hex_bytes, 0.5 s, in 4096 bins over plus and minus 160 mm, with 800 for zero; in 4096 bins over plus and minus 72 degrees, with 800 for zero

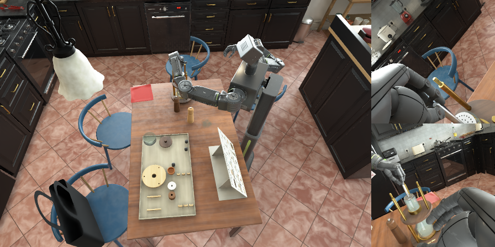R 330 1123 1468, -46 50 -73, -84 0 54, 27, tips 13 20 105, 18 59 106, 3 59 106, -11 60 102, -23 61 92. L -37 1156 1386, 5 100 8, -23 9 -97, 0, tips 13 -35 104, 21 -49 106, 5 -40 104, -8 -36 47, -19 -35 43. Base. Camera 1516, 0 81 58, 100 0 0

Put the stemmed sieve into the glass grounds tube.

800800800800800800A9E8008008008008008008008008008008008008008008007DB82583F82A83C7FCFFF800800800800800800800800800800800800800800800800800800
